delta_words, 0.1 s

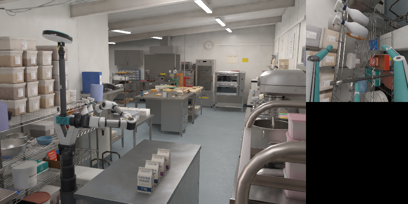R -655 589 2921, -71 39 59, 9 88 -47, 175, tips 0 -96 199, 83 48 199, -83 48 200. Base. Camera 1199, 0 16 99, 100 0 0

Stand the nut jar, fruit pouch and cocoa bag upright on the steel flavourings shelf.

R left 21 down 57 near 12 tipaway 4 ccw 5i500500500m500500500 B500500500
